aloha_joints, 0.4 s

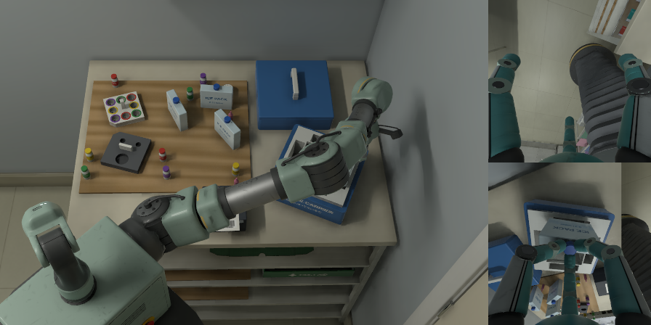R joints 58 134 -94 66 -85 90 -7, -100 -771 1034, 0 0 -100, 5 100 0, 13, tips 0 -14 146, 13 8 146, -12 7 146. L joints 106 22 -90 103 -112 114 -46, 449 56 1086, 0 0 -100, 0 -100 0, 142, tips 0 82 147, 71 -41 147, -71 -41 147. Torso joints 380. Base. Camera -449 110 2362, 34 -42 -84, -74 -67 4
[1.850, 0.391, -1.564, 1.799, -1.946, 1.983, -0.807, 1.00, 0.000, 0.082, 0.147, 0.071, -0.041, 0.147, -0.071, -0.041, 0.147, 1.012, 2.341, -1.636, 1.154, -1.477, 1.574, -0.114, 0.09, 0.000, -0.014, 0.146, 0.013, 0.008, 0.146, -0.012, 0.007, 0.146, 0.380, 0.000, 0.000, 0.000]

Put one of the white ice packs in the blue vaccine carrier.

[1.850, 0.391, -1.564, 1.799, -1.946, 1.983, -0.806, 1.00, 0.000, 0.082, 0.147, 0.071, -0.041, 0.147, -0.071, -0.041, 0.147, 1.026, 2.332, -1.647, 1.141, -1.472, 1.574, -0.147, 0.08, 0.000, 0.006, 0.133, -0.014, -0.008, 0.125, 0.016, -0.009, 0.125, 0.380, 0.000, 0.000, 0.000]
